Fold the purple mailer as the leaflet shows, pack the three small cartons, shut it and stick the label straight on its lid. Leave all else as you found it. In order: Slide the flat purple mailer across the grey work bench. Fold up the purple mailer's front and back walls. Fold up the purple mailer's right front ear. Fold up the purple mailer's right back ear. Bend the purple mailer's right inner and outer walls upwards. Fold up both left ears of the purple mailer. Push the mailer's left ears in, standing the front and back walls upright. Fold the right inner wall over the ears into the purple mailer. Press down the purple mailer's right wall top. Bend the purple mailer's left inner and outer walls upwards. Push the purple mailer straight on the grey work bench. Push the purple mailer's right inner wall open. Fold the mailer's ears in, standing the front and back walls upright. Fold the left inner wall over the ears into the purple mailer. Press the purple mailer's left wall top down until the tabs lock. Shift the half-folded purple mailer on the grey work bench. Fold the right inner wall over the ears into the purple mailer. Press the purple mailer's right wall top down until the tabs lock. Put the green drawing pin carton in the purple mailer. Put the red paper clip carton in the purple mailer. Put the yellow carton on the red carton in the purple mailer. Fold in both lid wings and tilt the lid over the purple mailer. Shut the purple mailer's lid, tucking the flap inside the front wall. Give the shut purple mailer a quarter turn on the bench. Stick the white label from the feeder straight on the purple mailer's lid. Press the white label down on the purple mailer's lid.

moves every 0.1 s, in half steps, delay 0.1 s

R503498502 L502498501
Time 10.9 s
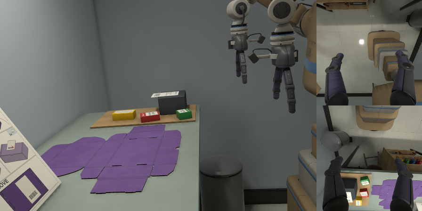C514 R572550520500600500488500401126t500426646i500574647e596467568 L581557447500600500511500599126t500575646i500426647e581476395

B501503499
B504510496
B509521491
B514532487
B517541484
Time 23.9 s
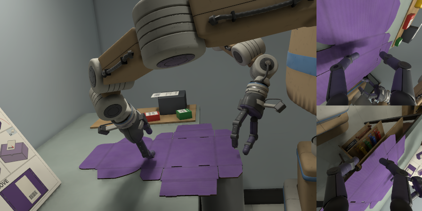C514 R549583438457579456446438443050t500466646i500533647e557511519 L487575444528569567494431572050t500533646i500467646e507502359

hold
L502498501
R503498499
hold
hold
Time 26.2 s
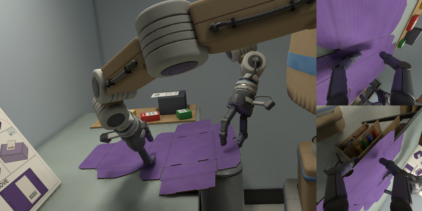C514 R541578436458578454446438443051t500465646i500533647e556507520 L488580444527569567493432573043t500533646i500474645e507505360

R473408504 Li500487503
R467414507 Li500485503
R458416509t500502501 Li500484503
R451422509 Li500482503
R444428509 Li500481503
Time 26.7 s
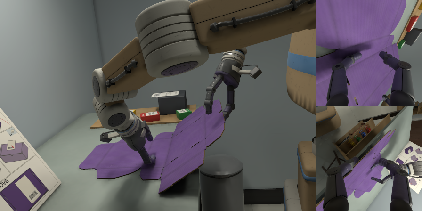C514 R532556437458579455446438443051t500465646i500533647e556487520 L487580444526569567493432573043t500533646i500474645e507505360

R437434512t500503500 Li500480503
R430440512t500503499e511468509 Li500479502
R426448511e507470500 Li500478502
R422456514 Li500477502
R420464512t500502499 Li500476502
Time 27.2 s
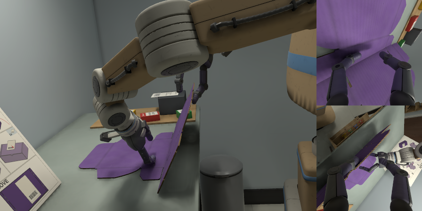C514 R512541440458579455446439443050t500467646i500533647e558476522 L487580444526569567493432573045t500533646i500472646e507505360

R417472513 Li500475502
R415480514 Li500474502
R414490515 Li500473502
R425498513 Li500472501
R491500503 Li500472501
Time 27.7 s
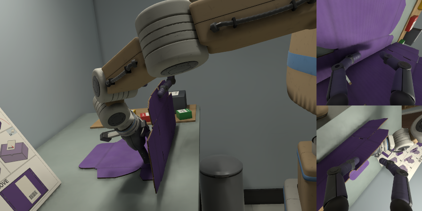C514 R492537443459579455446439443049t500467646i500533647e557477518 L487580444526569568493431572046t500533646i500471646e507505360

R562498493t500501500e511490527 L507512500498502503500i500471501
R601504487e515492536 L510512499496502514500i500470501
R609518487t500499500 L513512502492502523500i500469501
R605532485 L515512503486502532500
R600542486 L515512503483502537500i500468500
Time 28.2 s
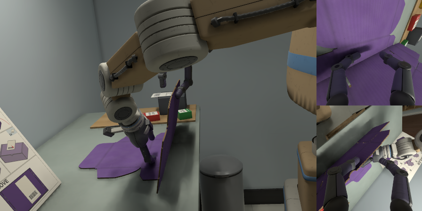C514 R509539441457578455446438443048t500468646i500533647e558476522 L488580445519574564502434575047t500533646i500470646e507503358

R594550487t500499500 L516514501484500540500i500468500
R588558490e493522496 L516510501482498538500t500505500i500463498
R575562499e494530498 L517498499479498529500t500517500i500449493
R559560512 L518486498476498515500i500446491
R550560518 L519478496471498508500i500450489
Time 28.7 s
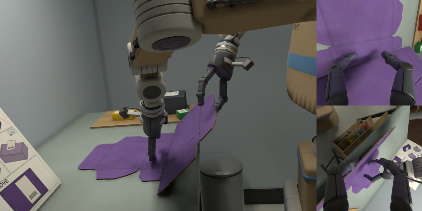C514 R530554439458578455446438443050t500467646i500533647e557482522 L491578446494586551520451585070t500543646i500457647e506496360

R546562521 L524478496470496502500i500461488e505452563
R542570523 L538474496468498494500i500485494
R537574527 L553472492464498481500i500523506
R532572528 L566480490462498470500i500533509
R524560523 L568490494464500467500i500531508
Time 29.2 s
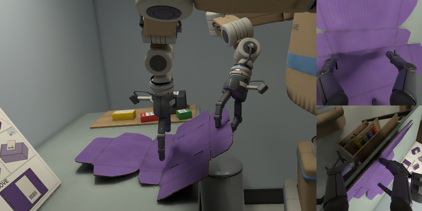C514 R541574446458579455446438443050t500467646i500533647e560503530 L502573443502598522515478596102t500551646i500433643e509484378

R515546514 L570502503471502467500
R508534505 L567512508477502469500
R504526501 L570520510480502468500
R503522499 L569522512483504467500
R501518498e507512504 L564522511484504470500i500501500
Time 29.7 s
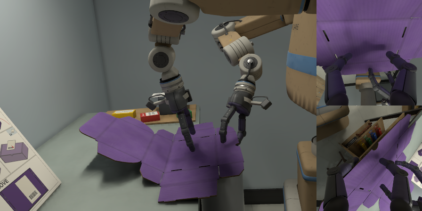C514 R543583448458579455446438443050t500467646i500533647e565513534 L518576445527596503513494599085t500550646i500449647e513486392

R501518498e506512502 L557518511486502474500
R501510498e507510504 L539512506490502482500
R503504499e507508504 L521506501
L508500498499500497500
hold
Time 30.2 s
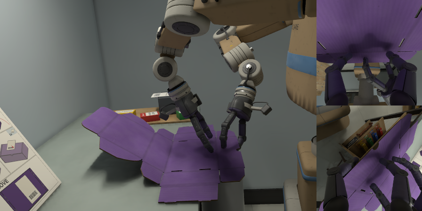C514 R543587448458579455446438443050t500467646i500533647e567516535 L529580447543590494514500599085t500550646i500450647e519492404

hold
L502498497500500500500
hold
R501498496
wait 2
R501498498
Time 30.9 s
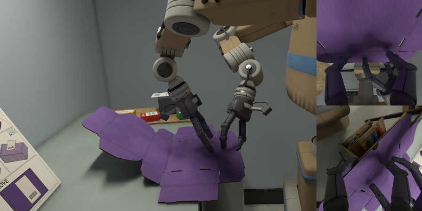C514 R543587448458579455446438443050t500467646i500533647e566516535 L529580447543590494514500599085t500550646i500450647e519493404

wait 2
R503494485 L503506488500502500500
R502490471502502501500 L504512479
R502488463502504501500 L505516474500504500500
R502484463 L505516474
R499468476502498501500 L504510483500502500500
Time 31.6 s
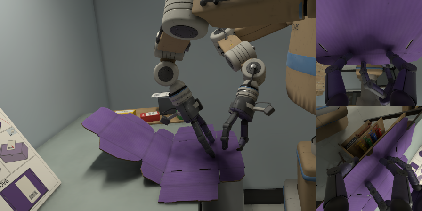C514 R543586443457579456445438444050t500466646i500533647e563516529 L529583443543590493516500599084t500550646i500450647e518494402

R495448490505492503500
R489440498510480507500t500502500
R481444497515470510500
R471452498518464512500t500504500 Li500501500
R464460500518462512500e497444505
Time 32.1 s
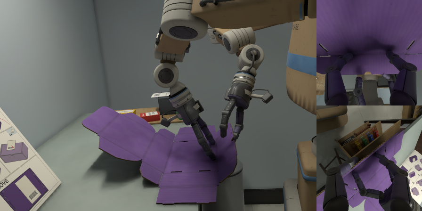C514 R540574440459579455459440432053t500464646i500533647e558505524 L529583442543590492516501599085t500550646i500450646e517494401

R456472502517460514500t500505500
R458486506517462514500t500507500i500495500
R500498512514474507500t500506500 L504500498
R550508523511488502500t500506500 L503496499502502501500i500501501
R573514545512494496500t500504499i500495499 L497490501501502506500
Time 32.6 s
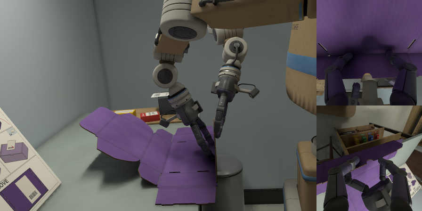C514 R536571442466582455484448416044t500469647i500529647e557497525 L528583442543590493516500599084t500551646i500450646e517494401

R566518567518494490500t500510497i500486496 L488484500502500511500t500505500i500494501
R554516583521494485500t500501500i500499500 L474484495504500519500t500506500i500493500
R546514587521494483500i500503501e525470545 L466488490506500528500
R535510590522494481500 L459490483506500538500
R526506588522494481500 L455494478507500545500
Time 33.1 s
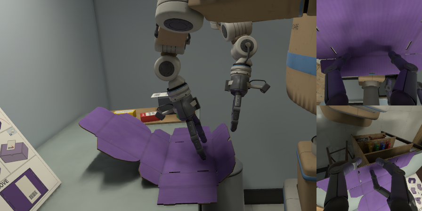C514 R551576464477592468484464408038t500472646i500526647e563491535 L521581441524597496516500599096t500557646i500444647e514489395

R518504579521496483500 L457496479506500542500
R513502564516498487500 L464496481506500535500
R511502545512498489500 L474496485504500527500
R508500532508498491500 L482496491504500519500
R505498518506498494500 L490498493502500511500
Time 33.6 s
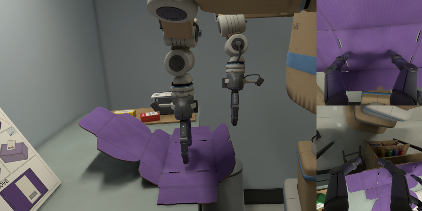C514 R554577479489597480483478404039t500472646i500528647e568488541 L511581437496600501516500599096t500557646i500444647e512485390

R503498509 L496498495501500506500
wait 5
L501498498
hold
hold
R493504503500498500500 L498508496
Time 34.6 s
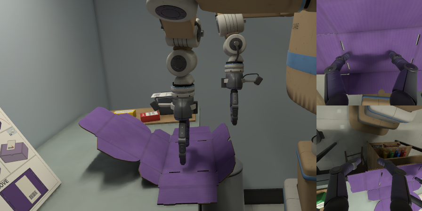C514 R554577480490598481484479404039t500472646i500528647e568487542 L510581437493600501516500599096t500557646i500444647e512485389

R486512510500496500500 L493518496502498501500
R484516513500496500500 L491522496502496501500
R482512512502496501500 L492520495499496502500
R470494509 Li500501500
R453478505 L496512495
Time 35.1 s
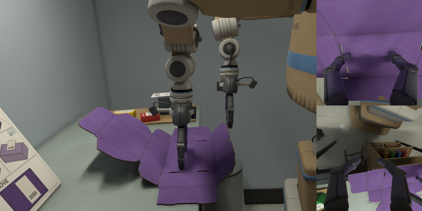C514 R549580483490598481487480403039t500472646i500528647e569489543 L509584437493600500514501599097t500557646i500443646e512487390

R442470493
R439474480 Li500501501
R446482462e469486460 Lt500499501
R453488451i500503500e465490451 Li500502502
R472498441e465498448
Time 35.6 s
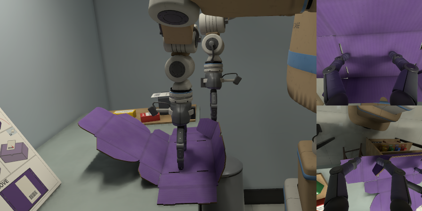C514 R537575479491598481487480403037t500472646i500525646e565486538 L508584437493600501514500599098t500557646i500443646e512487390

R488506435i500505501e466508449
R505516437i500505501e470516454
R517522452i500504501e479518467 Lt500498500i500503501
R506500502
R489478557
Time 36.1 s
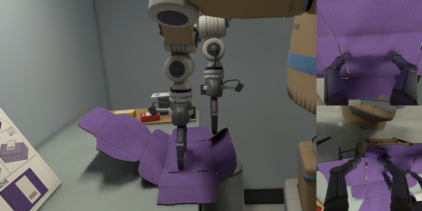C514 R536578466490598481487480403040t500472646i500528647e558488526 L508584437493600500514500599098t500557646i500443646e512487390

R474478591 L501512496502500501500i500503502
R465494594i500499500 Lt500497501
R448504588500500500500i500498500
R431506577
R416502562501500503500e494498491
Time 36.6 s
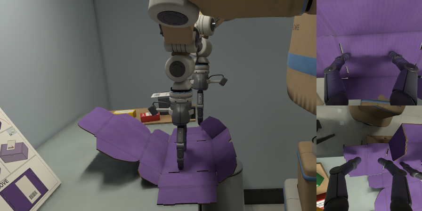C514 R526576488490598480487479403041t500472646i500529647e565486538 L508584437493600500514501599098t500557646i500443647e512487390

R408498553501502506500
R401496543
R402500534502502504500 Lt500497501
R398506522 Li500504501
R401512505
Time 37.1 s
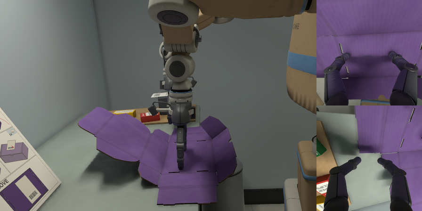C514 R501577501488597480486479403040t500472646i500529647e560488531 L508584437493600500514501599098t500557646i500443647e512487390

R430520469502500504500e461538391
R464526438
R505510441
R533484460 Li500504502
R547466468i500501500 Lt500496501
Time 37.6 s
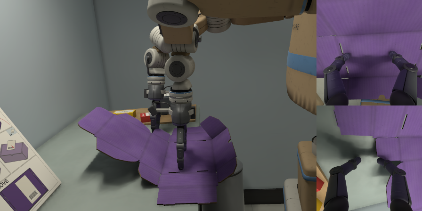C514 R490581493487597481486480403037t500472646i500526647e552494511 L508584436493600501514500599098t500557646i500444646e512487390

R555470460 Li500505502
R549482446i500508501 Lt500496500
R539492432i500513503 Li500506501
R519502427i500513503 Lt500493500i500512501
R502508432i500509502 Lt500488501i500519501
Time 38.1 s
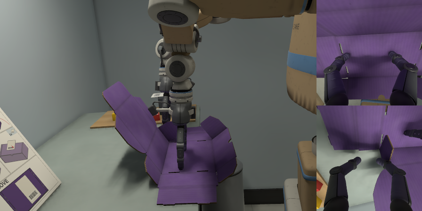C514 R500574482486597481486479403039t500472646i500527646e555488520 L508584437493600500514501599097t500557646i500443647e512487390

R486518438 Lt500489501i500516501
R478524453 Lt500492501i500512501
R498506499i500503500 Lt500495500i500509501
R527478551i500502500e517476559 Lt500497500i500506501
R555474577496500502500i500500499 Lt500498500i500504501
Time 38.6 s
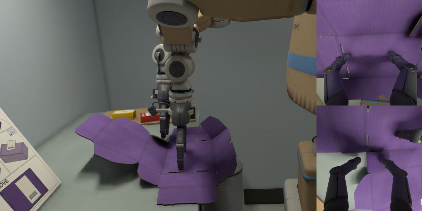C514 R499577474487597481487480403045t500472646i500533648e552491510 L508584436493600501514500599094t500555646i500445646e512487390

R577492569491500503500i500497499 Li500503501
R594504554485500505500i500495499 Lt500500501i500503501
R602508538482502505500
R600506541473502509500 Li500502501
R592506553462502511500e627538621 Lt500501500
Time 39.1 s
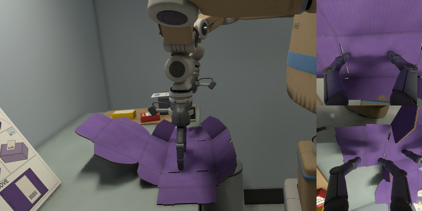C514 R522577489481593468487466407041t500472646i500529646e572492547 L508584436493600501514500599094t500555646i500444646e511487389

R576504564454504513500e644542606
R556504565451504513500
R530502546466502509500
R513500520 Li500502501
R500498500497500501500
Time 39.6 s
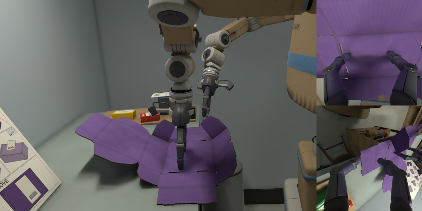C514 R534577501472577442489438422040t500471646i500528646e599499564 L508584436493600501514500599094t500554646i500444646e511487389

R499498497
R501502498499500502500
R506526499493500503500 Li500501501
R507554497489502502500
R502546475492502502500
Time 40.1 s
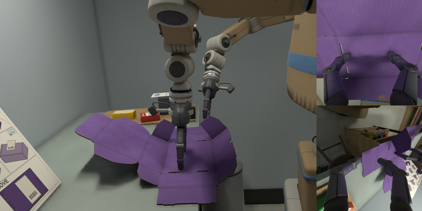C514 R534581501471575440490435424040t500471646i500528646e599501564 L508584436493600501514500599094t500554646i500444646e511487389

R493516452496500502500
R492474454
R493442474
R495428482e499464504
R494424477e490460501
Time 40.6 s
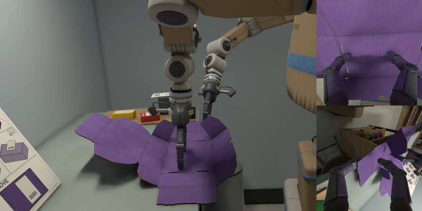C514 R533578494470573438490433426041t500471646i500528646e597504562 L508584436493600501514500599094t500554646i500444646e511487389

R492430468t500501499
R491434463
R488438452
R488446445
R488454437t500502500
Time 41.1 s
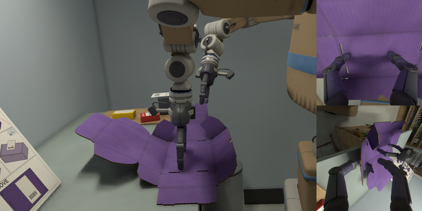C514 R530562484470573438490433426041t500471646i500528646e594496562 L508584436493600501514500599094t500554646i500444646e511487389

R486464434
R487476429t500502500
R488486427e445492464
R487494425e444494458
R489498433
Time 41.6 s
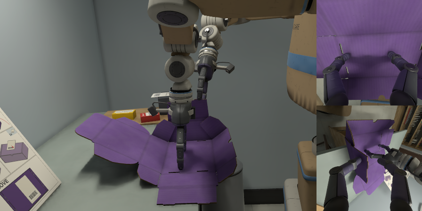C514 R527555467471573438490433426040t500472646i500528646e581492554 L508584436493600501514500599094t500554646i500444646e511487389

R499498490
R513494561
R520502604
R520514609500500500500
R515510605504500498500 L501502496
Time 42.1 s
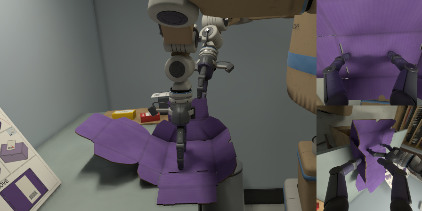C514 R528556476470573438490433426039t500472646i500528646e584492557 L508584436493600501514500599094t500554646i500444646e511487389

R512492596509500497500t500499500e552478527 L501490496
R502464559524500496500 L501456491502492497500
R494442520534500496500 L502422487506482494500t500501500i500499500
R493450496528500497500 L502434487505484496500t500501500i500499500
R497478493514500497500e475488486 L503472492
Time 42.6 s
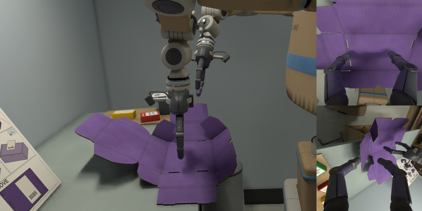C514 R529550492472582450489446417040t500471646i500528646e593485561 L508574435495600503506497600095t500556646i500445646e511482385

R499494497506500499500e485518497 L503492499499496497500t500496500i500504500
R496496488508500498500e472512489 L499484490504478493500t500488500i500512500
R491494473516500498500e454488472 L499472473510454488500t500488500i500512500
R487496461518500498500 L499466461514440483500i500512500
R488500459518500498500 L497468460516434479500t500496500i500512500
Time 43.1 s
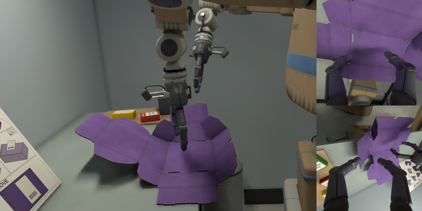C514 R527549489473587459488455412040t500471646i500528646e586483557 L508569432500600507483493598075t500545646i500454646e509480379

R489504462516500498500 L498472463514434478500t500497500i500511500
R490504465513500499500 L500474464513436480500t500496500i500505500
R489506462513500499500e455476452 L501474462515434481500t500492500i500505500
R489506462514500500500 L501474462516434479500t500494500i500509499
R488508459516500498500 L500476460516436479500t500498500i500502500e512514412
